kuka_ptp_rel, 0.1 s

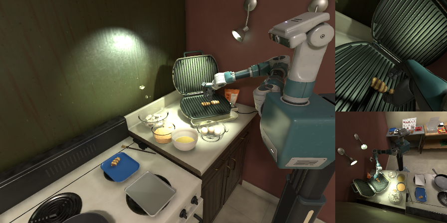R joints 73 124 -90 115 45 -59 83, 250 -655 142, 5 -15 -99, 32 -94 16, 40, tips 15 19 124, 24 74 125, 7 74 125, -10 40 66, -22 39 59. Torso joints 769. Base. Camera 394 557 714, 11 -87 -49, -99 -9 -7

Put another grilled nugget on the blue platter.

PTP_REL {A1 -0.01, A2 -0.04, A3 -0.06, A4 -0.01, A5 -0.07, A6 0.02, A7 0.08}
GRIP(40.1)
